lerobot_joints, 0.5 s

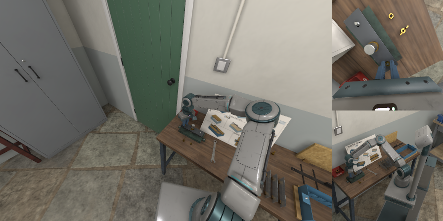R joints 29 62 70 99 -64 69 -157, 574 131 72, 0 0 -100, -59 81 0, 12. Torso joints 492. Base. Camera 5 166 710, 72 14 -67, 19 -98 0
{"j1.pos": 29.4, "j2.pos": 62.4, "j3.pos": 70.3, "j4.pos": 98.7, "j5.pos": -63.5, "j6.pos": 68.6, "j7.pos": -156.7, "grip.pos": 11, "t1.pos": 492.4, "forward.pos": 0.0, "left.pos": 0.0, "turn_left.pos": 0.0}

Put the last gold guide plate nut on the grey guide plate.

{"j1.pos": 28.4, "j2.pos": 60.4, "j3.pos": 67.7, "j4.pos": 98.7, "j5.pos": -61.2, "j6.pos": 66.4, "j7.pos": -134.7, "grip.pos": 7, "t1.pos": 493.1, "forward.pos": 0.0, "left.pos": 0.0, "turn_left.pos": 0.0}
